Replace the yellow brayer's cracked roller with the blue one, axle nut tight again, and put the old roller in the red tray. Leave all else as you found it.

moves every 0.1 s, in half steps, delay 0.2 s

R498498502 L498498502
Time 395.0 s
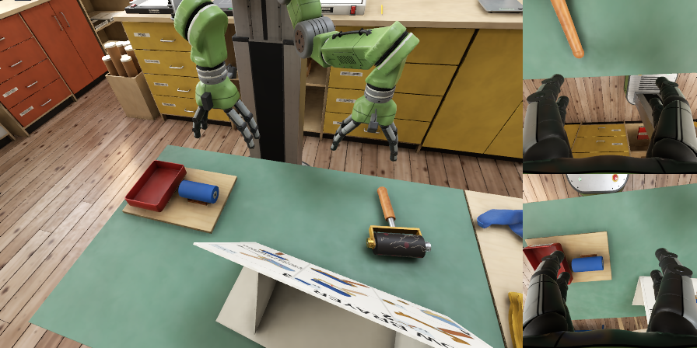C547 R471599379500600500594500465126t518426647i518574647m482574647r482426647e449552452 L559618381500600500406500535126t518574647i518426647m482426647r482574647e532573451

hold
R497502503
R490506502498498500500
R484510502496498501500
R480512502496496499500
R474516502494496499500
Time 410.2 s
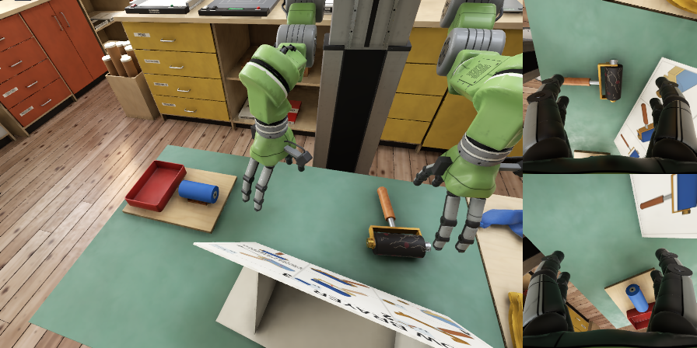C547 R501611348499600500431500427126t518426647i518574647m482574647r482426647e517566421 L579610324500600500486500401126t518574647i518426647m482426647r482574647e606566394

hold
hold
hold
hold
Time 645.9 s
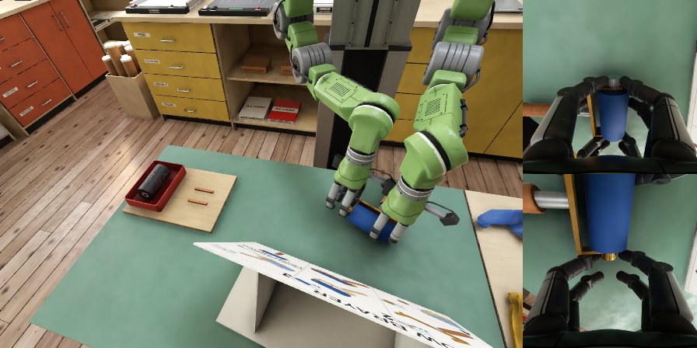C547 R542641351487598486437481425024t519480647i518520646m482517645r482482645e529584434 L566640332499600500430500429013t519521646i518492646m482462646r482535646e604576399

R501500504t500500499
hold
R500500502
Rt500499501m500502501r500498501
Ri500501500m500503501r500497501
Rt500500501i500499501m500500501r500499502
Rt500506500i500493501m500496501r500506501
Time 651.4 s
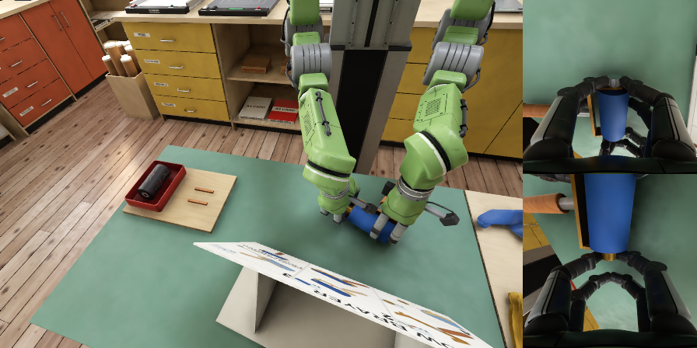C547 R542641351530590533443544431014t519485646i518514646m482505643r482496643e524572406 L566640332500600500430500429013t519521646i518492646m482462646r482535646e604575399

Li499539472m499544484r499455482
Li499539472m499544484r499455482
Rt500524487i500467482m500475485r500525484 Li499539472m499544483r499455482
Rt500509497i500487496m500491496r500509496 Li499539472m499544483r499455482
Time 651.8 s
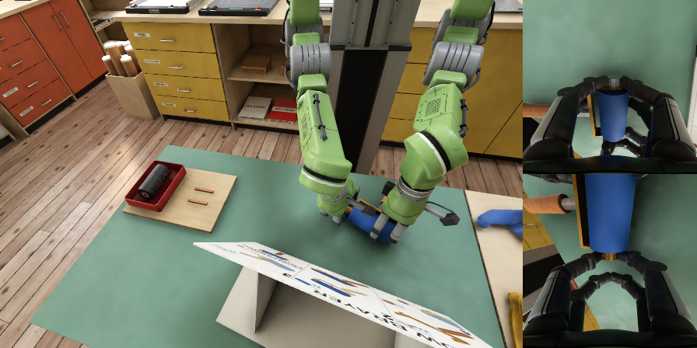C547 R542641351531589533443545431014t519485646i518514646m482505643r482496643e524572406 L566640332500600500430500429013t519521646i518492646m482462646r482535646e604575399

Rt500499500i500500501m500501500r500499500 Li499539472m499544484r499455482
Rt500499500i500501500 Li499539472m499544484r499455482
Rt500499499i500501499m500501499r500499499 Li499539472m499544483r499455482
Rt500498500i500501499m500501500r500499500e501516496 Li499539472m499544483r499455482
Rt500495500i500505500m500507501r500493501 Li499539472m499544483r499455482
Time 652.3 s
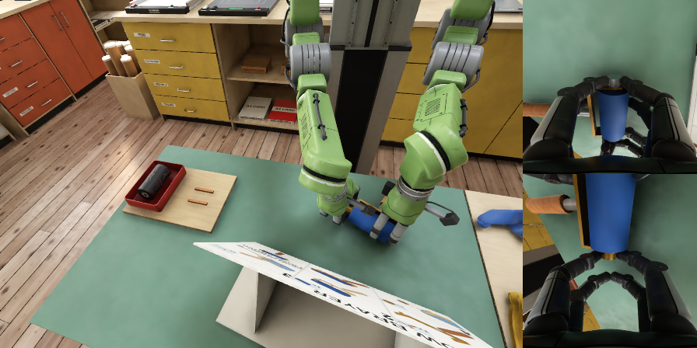C547 R542641351531589533443545431019t519482647i518517647m482508643r482493643e524572406 L566640332500600500430500429013t519521646i518492646m482462646r482535646e604575399

Rt500487500i500512500m500516503r500483503 Li499539472m499544483r499455482
Rt500486500m500517503r500482503e501508496 Li499539472m499544483r499455482
Rt500491500i500507500m500514502r500485502 Li499539472m499544483r499455482
Rt500499500 Li499539472m499544483r499455482
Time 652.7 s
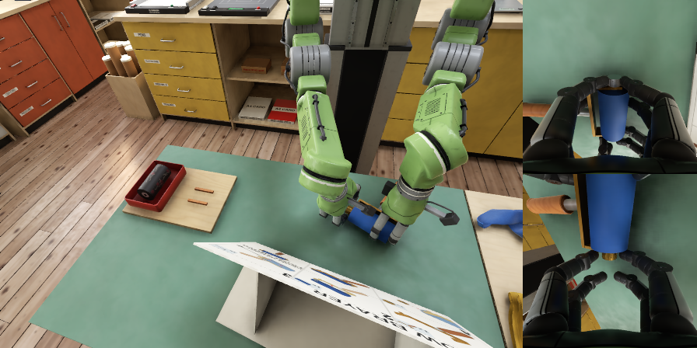C547 R542641350532589533444546431039t519471647i518526647m482520645r482481646e523573406 L566640332500600500430500429013t519521646i518492646m482462646r482535646e604576399

Rt500504500 Li499539472m499544483r499455482
Rr500498500 Li499539472m499544484r499455482
Rm500501500 Li499539472m499544484r499455482
Li499539472m499544483r499455482
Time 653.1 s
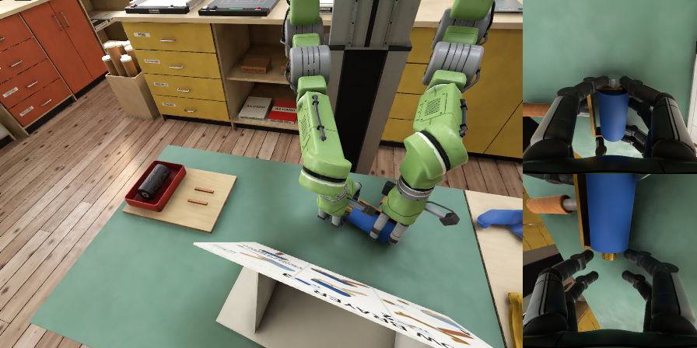C547 R542641351532589533444546431041t519472647i518528647m482527646r482473646e524574406 L566640332500600500430500429013t519521646i518492646m482462646r482535646e604576399

R495498507500502502500 Li499539472m499544483r499455482
R489494513500504502500 Li499539472m499544483r499455482
R477486517499506504500 Li499539472m499544484r499455482
R467480518496506509500 Li499539472m499544484r499455482
R450468513487504515500 Li499539472m499544484r499455482
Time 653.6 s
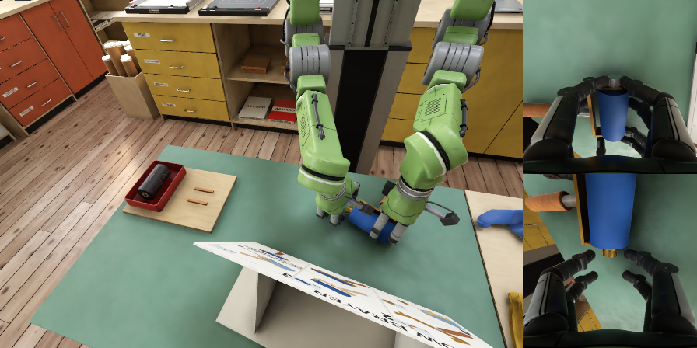C547 R540640352531589533442545432040t519472647i518528647m482527646r482472646e523573409 L566640332500600500430500429013t519521646i518492646m482462646r482535646e604575399

R436458506478502521500 L502502502500498498500i499539472m499544483r499455482
R429452504475500524500 L507502496500490498500i499539472m499544483r499455482
R429452504475498526500 L514502491500480500500i499539472m499544483r499455482
R431454503473498526500 L523500485500472500500i499539472m499544484r499455482
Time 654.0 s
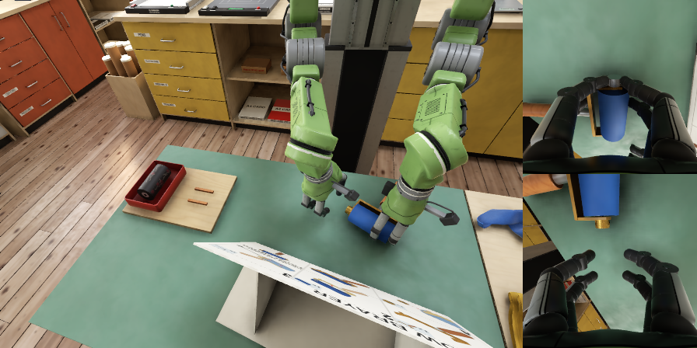C547 R528633354521596520435529430040t519472647i518528647m482527646r482472646e522572420 L566640332500600500431500428013t519521646i518492646m482461646r482535646e604576399

R433456501475500526500 L530500479500466498500i499539472m499544484r499455482
R445464502480500521500 L532502477500462498500i499539472m499544483r499455482
R462474502485500516500 L531502475500462498500i499539472m499544483r499455482
R480486502492500510500 L532500477500462498500i499539472m499544483r499455482
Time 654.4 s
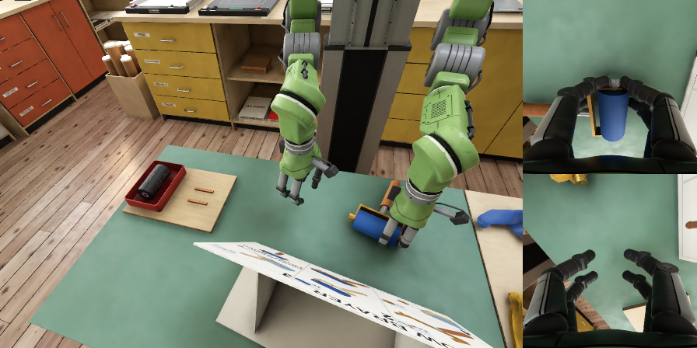C547 R512623354503600501432503427040t519472647i518528647m482527646r482472646e521574429 L570640328500600500448500415013t518521646i518492646m482461646r482535646e605576397

L532500478500462498500i499539472m499544484r499455482
L527500482498468500500i499539472m499544484r499455482
R502498500 L521500485498478500500i499539472m499544484r499455482
L512500491500488498500i499539472m499544483r499455482
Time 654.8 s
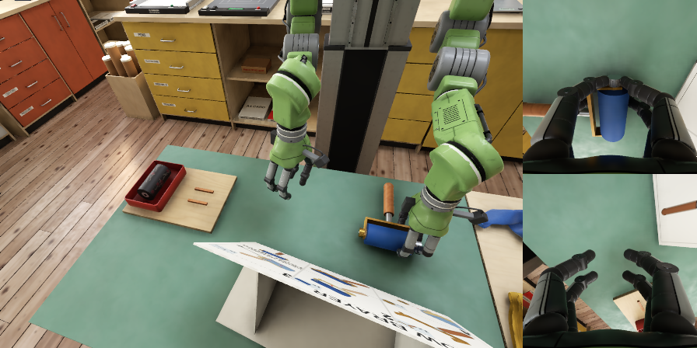C547 R508621354497600496432495427040t519472647i518528647m482527646r482472646e521575431 L576640324500600500473500404013t518521646i518492646m482461646r482535646e606577395

Li499539472m499544483r499455482
Li499539472m499544483r499455482
Li499539472m499544484r499455482
Li499539472m499544484r499455482
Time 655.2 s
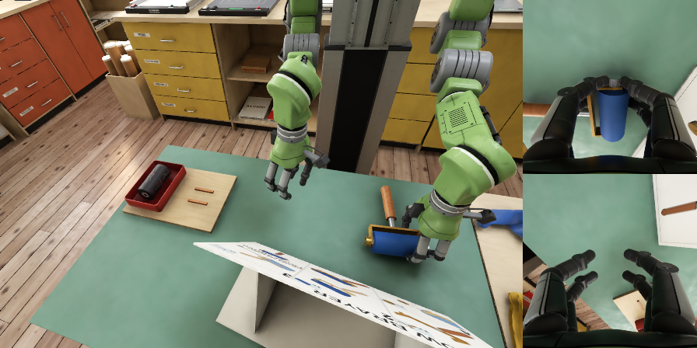C547 R508621354497600496432495427040t519472647i518528647m482527646r482472646e521575431 L578640322500600500480500402013t518521646i518492646m482461646r482535646e607577394

Li499539472m499544484r499455482
R502500500 Li499539472m499544484r499455482
R502502500 Li499539472m499544484r499455482
Li499539472m499544484r499455482
Li499539472m499544484r499455482
Li499539472m499544484r499455482
Li499539472m499544484r499455482
L500498502500500500500i499539472m499544484r499455482
Li499539472m499544484r499455482
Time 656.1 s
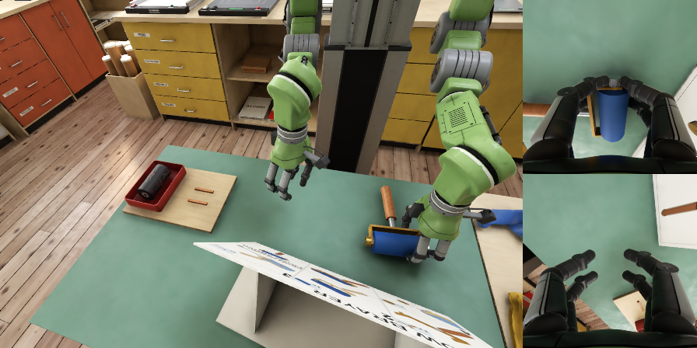C547 R508621354497600496432495427040t519472647i518528647m482527646r482472646e521575431 L578640322500600500480500402013t518521646i518492646m482461646r482535646e607577394

Li499539472m499544484r499455482
Li499539472m499544484r499455482
L500498502500500500500i499539472m499544484r499455482
Li499539472m499544484r499455482
Li499539472m499544484r499455482
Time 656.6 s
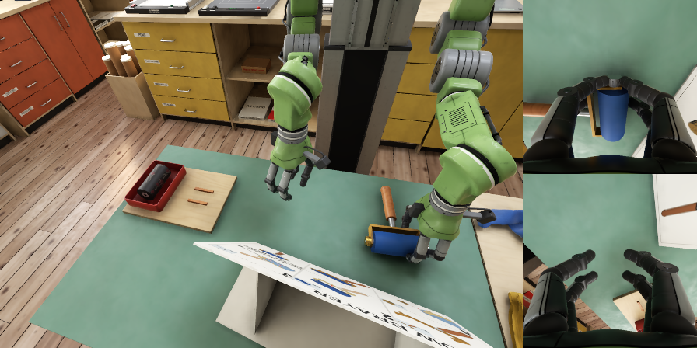C547 R508621354497600496432495427040t519472647i518528647m482527646r482472646e521575431 L578640323500600500479500402013t519521646i518492646m482461646r482535646e607577394

Li499539472m499544484r499455482
Lt500480492i499529483m499533491r499467490
Lt500494498i500509496m500510499r500490499
Lt500501500i500499500m500499500r500501500
Lt500501500i500499500m500499500r500501500
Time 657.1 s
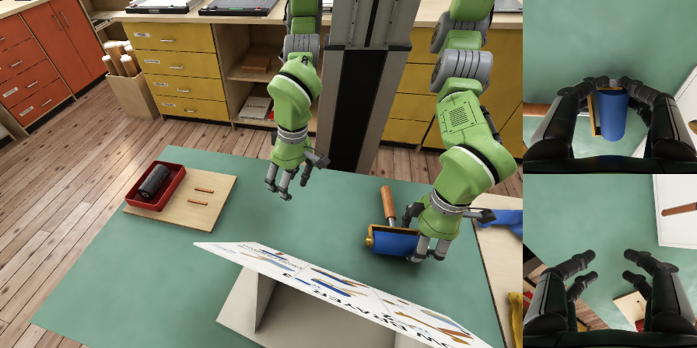C547 R508621354497600496432495427040t519472647i518528647m482527646r482472646e521575431 L578640323499600500479500402014t519521646i518491646m482461646r482535646e607577394

Lt500502500i500499500m500499500r500501500
Lt500502500i500499499m500499500r500502500
Lt500509500i500492499m500495500r500506500
Lt500515500i500478499m500488500r500513500
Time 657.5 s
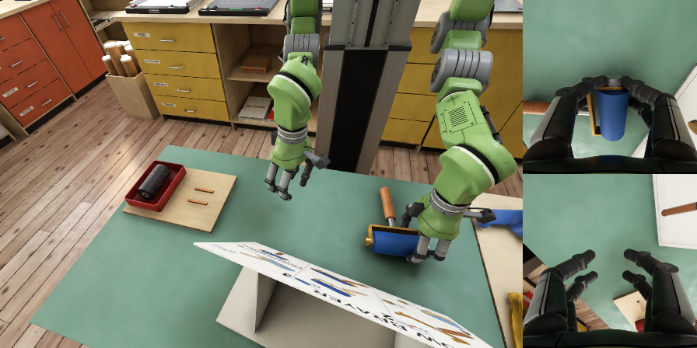C547 R508621354497600496432495427040t519472647i518528647m482527646r482472646e521575431 L578640323500600500479500402019t519524646i518489646m482458646r482538646e607577394

Lt500518500i500463498m500484500r500516500
Lt500519500i500454496m500483500r500517500
Li500474499m500490500r500510500
Li500492501m500497500r500504500
